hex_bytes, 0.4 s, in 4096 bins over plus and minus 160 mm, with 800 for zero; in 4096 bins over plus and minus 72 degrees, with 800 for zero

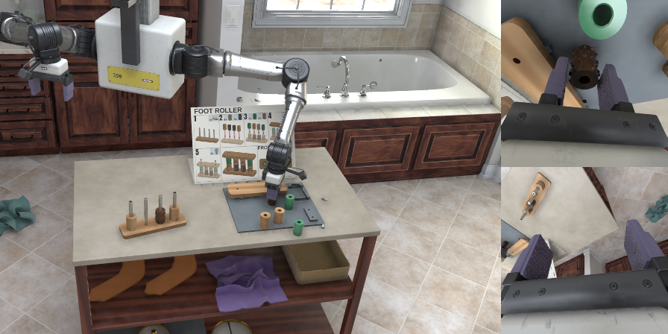R -525 772 1525, 0 100 0, -98 0 21, 94. L 192 1222 1726, 0 100 0, -29 0 -96, 40. Base. Camera 1281, 5 54 84, 100 -9 0

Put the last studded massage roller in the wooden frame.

8008008008008008000008007FF7BB800800800B5E800800800
